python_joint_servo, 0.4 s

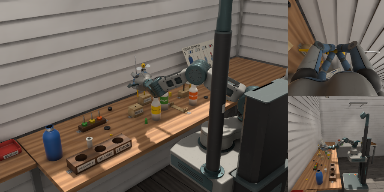R joints 108 -135 59 69 45 -21 71, 706 -48 234, 96 -24 -12, -9 -71 70, 12, tips 0 -16 157, 16 0 156, 0 16 156, -16 0 157. Torso joints 586. Base. Camera -640 900 859, 73 -54 -41, -61 -80 -3
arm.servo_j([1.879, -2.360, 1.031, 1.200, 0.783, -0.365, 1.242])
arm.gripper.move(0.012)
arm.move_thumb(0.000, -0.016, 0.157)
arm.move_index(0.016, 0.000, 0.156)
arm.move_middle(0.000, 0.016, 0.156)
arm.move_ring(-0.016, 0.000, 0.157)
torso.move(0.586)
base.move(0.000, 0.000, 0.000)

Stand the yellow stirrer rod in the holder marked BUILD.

arm.servo_j([1.668, -2.293, 1.185, 1.228, 1.055, -0.457, 1.493])
arm.gripper.move(0.000)
arm.move_thumb(0.000, -0.011, 0.155)
arm.move_index(0.014, -0.002, 0.155)
arm.move_middle(-0.001, 0.014, 0.156)
arm.move_ring(-0.011, -0.002, 0.155)
